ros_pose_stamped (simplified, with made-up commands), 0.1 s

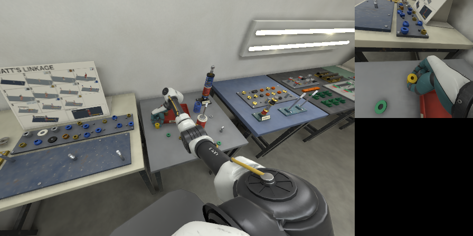R 582 -220 26, -32 28 -90, 67 75 0, 14, tips 15 25 124, 15 63 125, 6 44 71, -10 40 64, -21 39 58. Base. Head -32 43. Camera 107 -48 636, 55 -39 -74, -53 -85 5
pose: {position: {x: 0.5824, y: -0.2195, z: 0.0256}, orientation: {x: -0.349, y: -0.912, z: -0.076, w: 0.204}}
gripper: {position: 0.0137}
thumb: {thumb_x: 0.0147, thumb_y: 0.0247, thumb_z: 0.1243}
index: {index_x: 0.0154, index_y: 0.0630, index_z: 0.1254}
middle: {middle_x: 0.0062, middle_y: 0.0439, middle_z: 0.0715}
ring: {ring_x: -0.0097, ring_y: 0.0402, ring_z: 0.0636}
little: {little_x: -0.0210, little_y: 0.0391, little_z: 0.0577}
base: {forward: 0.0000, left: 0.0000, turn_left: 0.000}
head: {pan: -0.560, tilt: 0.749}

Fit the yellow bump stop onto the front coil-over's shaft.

pose: {position: {x: 0.5819, y: -0.2205, z: 0.0458}, orientation: {x: -0.349, y: -0.912, z: -0.076, w: 0.204}}
gripper: {position: 0.0000}
thumb: {thumb_x: 0.0159, thumb_y: 0.0395, thumb_z: 0.1208}
index: {index_x: 0.0176, index_y: 0.0481, index_z: 0.1205}
middle: {middle_x: 0.0062, middle_y: 0.0439, middle_z: 0.0686}
ring: {ring_x: -0.0097, ring_y: 0.0402, ring_z: 0.0606}
little: {little_x: -0.0205, little_y: 0.0400, little_z: 0.0561}
head: {pan: -0.558, tilt: 0.749}
